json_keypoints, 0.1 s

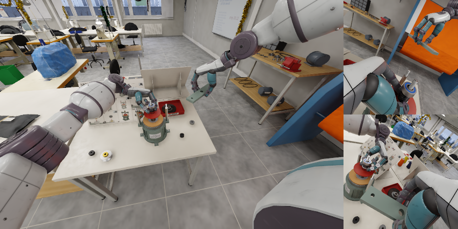R 594 -414 316, 1 1 -100, 95 30 2, 36, tips 21 29 153, 33 86 154, 9 86 154. L 707 -174 206, -84 -7 -54, -10 99 3, 11, tips 23 -36 153, 24 -78 155, 9 -56 79. Camera 213 -39 631, 65 -35 -68, -47 -88 0
{"right": {"points": [591.9, -414.8, 436.1, 566.7, -422.4, 315.7, 620.4, -405.4, 316.6], "thumb": [21.0, 29.1, 152.9], "index": [33.1, 85.5, 154.4], "middle": [9.2, 86.1, 154.1]}, "left": {"points": [808.0, -165.2, 270.7, 705.9, -158.6, 206.2, 709.0, -189.0, 205.4], "thumb": [22.9, -35.9, 152.9], "index": [23.9, -77.6, 154.6], "middle": [8.9, -56.0, 78.6]}}

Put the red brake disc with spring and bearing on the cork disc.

{"right": {"points": [590.6, -414.6, 437.5, 572.6, -419.9, 317.2, 612.2, -407.4, 317.9], "thumb": [22.4, 50.4, 147.9], "index": [31.7, 72.8, 151.3], "middle": [8.2, 75.6, 150.7]}, "left": {"points": [807.3, -165.4, 249.4, 705.5, -163.3, 185.2, 707.5, -183.2, 184.5], "thumb": [26.6, -58.0, 146.5], "index": [27.3, -56.1, 147.2], "middle": [8.9, -55.5, 78.9]}}
